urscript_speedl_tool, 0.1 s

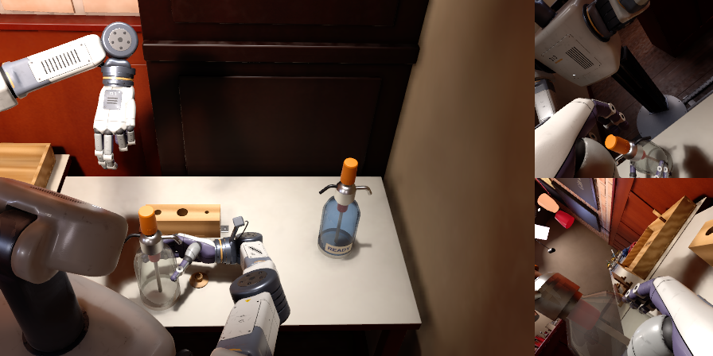R -215 1013 772, -67 -7 -74, -74 -2 67, 89, tips 16 -7 124, 20 97 126, 3 96 126, -13 96 123, -28 104 102. L -292 735 847, 0 100 0, 4 0 100, 62, tips 15 -8 124, 24 -85 125, 6 -86 125, -10 -40 66, -22 -39 59. Base. Camera 1884, 2 69 73, 100 -4 0

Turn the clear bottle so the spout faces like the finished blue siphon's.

speedl(in_tool([0.000, 0.000, 0.000, 0.00, 0.00, 0.00]), a=5) # right
rq_move(60) # right
set_thumb([0.000, 0.000, 0.000]) # right
set_index([0.000, 0.000, 0.000]) # right
set_middle([0.000, 0.000, 0.000]) # right
set_ring([0.000, 0.000, 0.000]) # right
set_little([0.000, 0.000, 0.000]) # right
speedl(in_tool([0.000, 0.000, 0.000, 0.00, 0.00, 0.00]), a=5) # left
rq_move(89) # left
set_thumb([0.000, 0.000, 0.000]) # left
set_index([0.000, 0.000, 0.000]) # left
set_middle([0.000, 0.000, 0.000]) # left
set_ring([0.000, 0.000, 0.000]) # left
set_little([0.000, 0.000, 0.000]) # left
set_base([0.000, 0.000, 0.00])
